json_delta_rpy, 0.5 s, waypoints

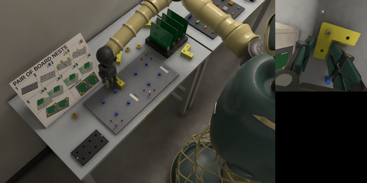R 732 -148 42, 0 0 -100, -88 48 0, 40. Base. Camera 379 590 1317, 13 -49 -86, -97 -26 0

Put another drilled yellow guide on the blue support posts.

{"arm": {"position": {"x": 24.1, "y": -83.4, "z": 38.7}, "rotation": {"roll": 0.1, "pitch": -0.2, "yaw": -20.9}, "grip": 0.44}, "base": {"forward": -0.1, "left": 0.0, "turn_left": 0.0}}
